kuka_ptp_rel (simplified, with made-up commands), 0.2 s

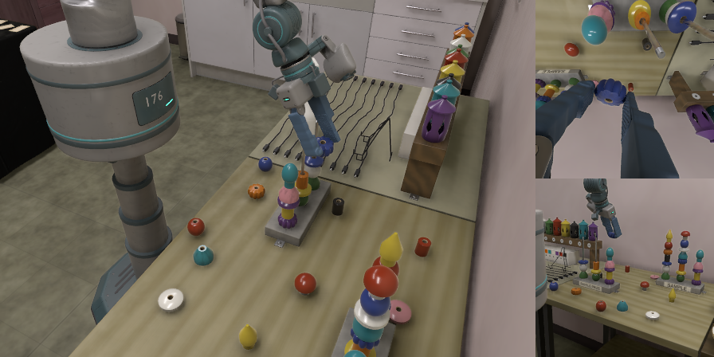R joints 0 43 119 -5 -12 21, 620 4 270, 50 2 -86, 23 96 15, 47. Torso joints 412. Base. Camera 829 -688 731, -36 69 -62, 89 46 0

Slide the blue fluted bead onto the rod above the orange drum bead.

PTP_REL {A1 -2.87, A2 -3.43, A3 6.25, A4 6.10, A5 -5.37, A6 -11.09}
GRIP(37.1)
